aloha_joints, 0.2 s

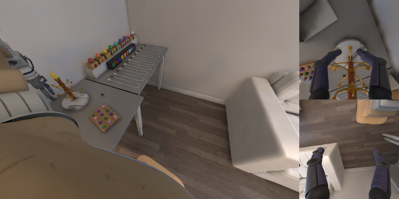R joints -22 139 31 113 -68 39 55, 339 -374 302, 0 0 -100, 0 100 0, 126, tips 0 -74 146, 0 74 147. L joints 153 65 115 63 7 48 -5, 120 776 123, 0 1 -100, 36 93 1, 38, tips 0 27 146, 0 -27 147. Torso joints 481. Base. Head 32 50. Camera 86 43 586, 54 34 -77, 53 -85 0
[2.675, 1.138, 2.014, 1.102, 0.124, 0.836, -0.094, 0.30, 0.000, 0.027, 0.146, 0.000, -0.027, 0.147, -0.386, 2.422, 0.548, 1.975, -1.181, 0.673, 0.956, 1.00, 0.000, -0.074, 0.146, 0.000, 0.074, 0.147, 0.481, 0.000, 0.000, 0.000, 0.559, 0.873]

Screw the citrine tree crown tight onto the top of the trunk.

[2.718, 1.057, 1.935, 1.101, 0.201, 0.917, -0.184, 0.31, 0.000, 0.028, 0.146, 0.000, -0.028, 0.147, -0.387, 2.422, 0.548, 1.975, -1.181, 0.673, 0.956, 1.00, 0.000, -0.074, 0.146, 0.000, 0.074, 0.147, 0.481, 0.000, 0.000, 0.000, 0.557, 0.873]
